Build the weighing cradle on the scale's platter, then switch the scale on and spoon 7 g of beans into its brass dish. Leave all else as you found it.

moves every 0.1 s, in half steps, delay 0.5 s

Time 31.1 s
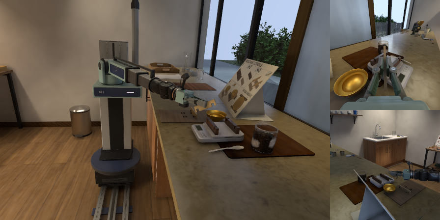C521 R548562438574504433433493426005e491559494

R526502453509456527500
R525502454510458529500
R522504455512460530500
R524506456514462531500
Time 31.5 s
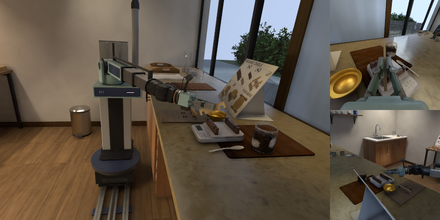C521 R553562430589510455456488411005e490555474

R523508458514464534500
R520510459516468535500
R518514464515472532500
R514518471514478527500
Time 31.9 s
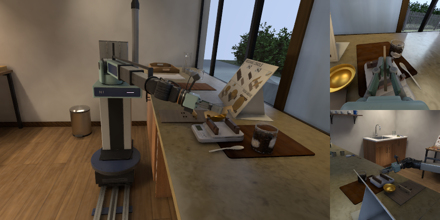C521 R557563422594525478481487403005e492548454

R512520481509486518500
R507520490505492512500
hold
hold
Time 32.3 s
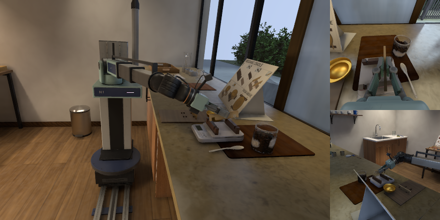C521 R561564415590543499502493400005e499540436

hold
hold
R503502499
R504502500
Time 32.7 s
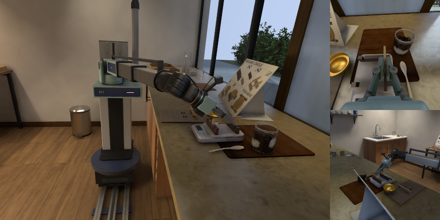C521 R563567412585552509511499401005e503539429

R506502501500502500500
R505502503
R504506502
R502510501
R500516500
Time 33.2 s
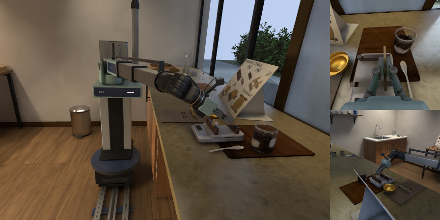C521 R563568412585553509511500401005e503539429

R500520500
R500522500
R503522499
R503522499
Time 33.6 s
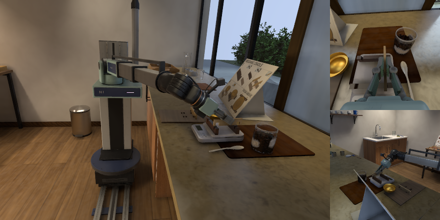C521 R564568412585553509510500401005e504540429

R502522501
R502522501
R502524501
hold
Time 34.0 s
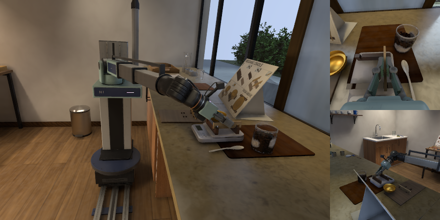C521 R564572412585553509511500401005e504543429

R503524499
hold
hold
hold
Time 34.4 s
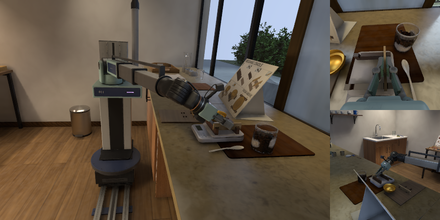C521 R564573412585552508510499401005e504544429

hold
hold
hold
R503524499
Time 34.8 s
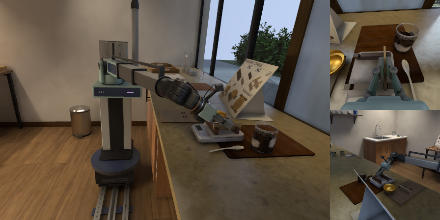C521 R564573412586551508510499401005e504545429

hold
R503522499
R503516499
R503508499
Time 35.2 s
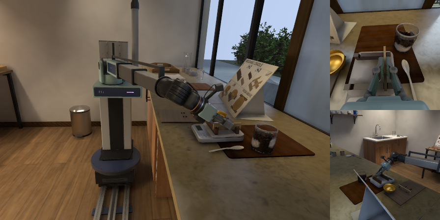C521 R564573412586551508510499401005e504545429

R500496500
R498486499
R494476499
R492470498
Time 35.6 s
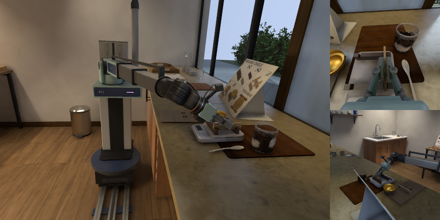C521 R564573412586551508510499401005e504545429

R490474497500498500500
R492484498
hold
hold
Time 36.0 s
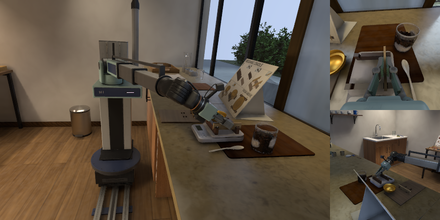C521 R564571412585553509510500401005e504542429

hold
R500504500
R502508501502500501500
R502514501
